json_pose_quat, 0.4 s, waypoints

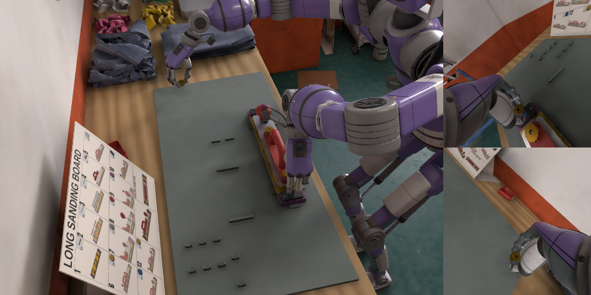R 658 -394 56, 0 0 -100, 94 34 0, 18, tips 15 30 124, 24 63 125, 6 63 125, -10 42 56. L 431 180 69, 0 1 -100, -22 -98 -1, 17, tips 15 -29 124, 24 -61 125, 6 -62 125, -11 -43 55. Base. Camera 695 855 915, -9 -71 -70, -98 19 -7
{"right": {"position": [0.658, -0.394, 0.056], "rotation": [0.000, 0.574, 0.819, -0.003], "gripper": 0.018, "thumb": [0.015, 0.030, 0.124], "index": [0.024, 0.063, 0.125], "middle": [0.006, 0.063, 0.125], "ring": [-0.010, 0.042, 0.056]}, "left": {"position": [0.431, 0.180, 0.069], "rotation": [0.004, -0.994, 0.111, 0.000], "gripper": 0.017, "thumb": [0.015, -0.029, 0.124], "index": [0.024, -0.061, 0.125], "middle": [0.006, -0.062, 0.125], "ring": [-0.011, -0.043, 0.055]}, "base": [0.000, 0.000, 0.000]}

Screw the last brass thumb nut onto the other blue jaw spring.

{"right": {"position": [0.586, -0.330, 0.071], "rotation": [-0.001, 0.520, 0.854, 0.001], "gripper": 0.003, "thumb": [0.016, 0.045, 0.119], "index": [0.023, 0.056, 0.123], "middle": [0.006, 0.056, 0.122], "ring": [-0.010, 0.041, 0.057]}, "left": {"rotation": [0.004, -0.994, 0.111, -0.001], "gripper": 0.002, "thumb": [0.017, -0.045, 0.119], "index": [0.023, -0.053, 0.123], "middle": [0.006, -0.054, 0.122], "ring": [-0.011, -0.043, 0.056]}}
